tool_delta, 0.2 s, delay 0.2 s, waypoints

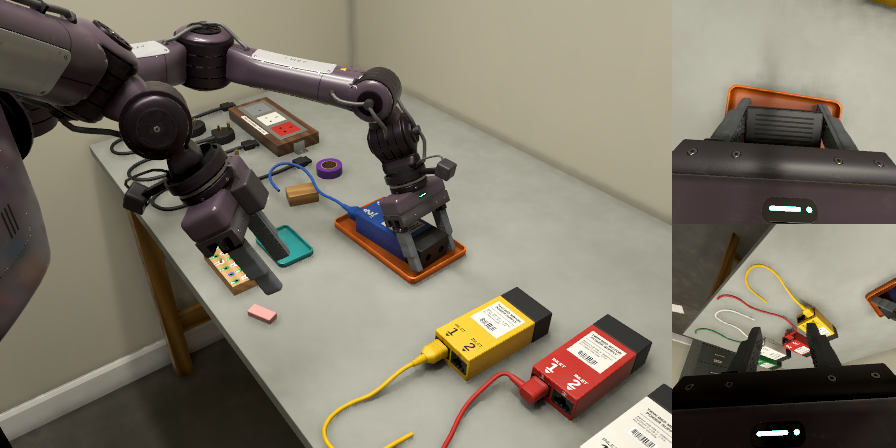R -92 442 535, 47 88 -4, 8 0 100, 50. L 133 649 804, 30 89 -34, -75 0 -66, 73. Camera 672, -3 59 81, 100 5 0

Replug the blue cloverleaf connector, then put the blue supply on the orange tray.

R500501501500500500500 L502500496500499499511
